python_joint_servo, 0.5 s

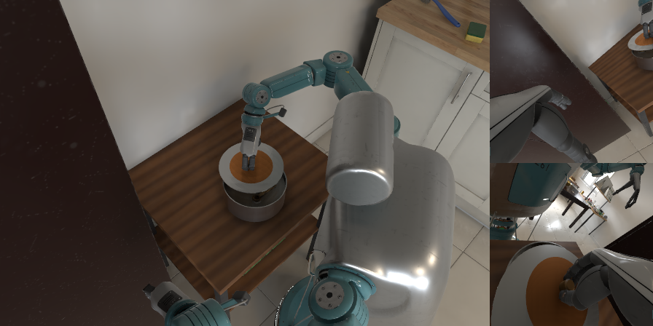R joints 93 61 -83 114 112 -65 -50, 437 -187 132, 1 0 -100, -10 100 0, 16, tips 15 30 124, 23 62 125, 6 60 125. L joints 73 96 -20 126 107 -84 17, 386 360 338, 0 0 -100, -94 34 0, 96, tips 15 12 123, 21 -106 124, 4 -106 125. Torso joints 204. Base. Camera 184 527 1116, 22 -57 -79, -93 -36 0
right.servo_j([1.624, 1.070, -1.442, 1.985, 1.958, -1.130, -0.867])
right.gripper.move(0.016)
right.move_thumb(0.015, 0.030, 0.124)
right.move_index(0.023, 0.062, 0.125)
right.move_middle(0.006, 0.060, 0.125)
left.servo_j([1.267, 1.669, -0.348, 2.201, 1.861, -1.468, 0.303])
left.gripper.move(0.096)
left.move_thumb(0.015, 0.012, 0.123)
left.move_index(0.021, -0.106, 0.124)
left.move_middle(0.004, -0.106, 0.125)
torso.move(0.204)
base.move(0.000, 0.000, 0.000)

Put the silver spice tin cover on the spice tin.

right.servo_j([1.619, 1.064, -1.443, 2.005, 1.949, -1.117, -0.848])
right.gripper.move(0.001)
right.move_thumb(0.018, 0.051, 0.117)
right.move_index(0.022, 0.052, 0.121)
right.move_middle(0.005, 0.050, 0.120)
left.servo_j([1.267, 1.671, -0.350, 2.202, 1.862, -1.465, 0.302])
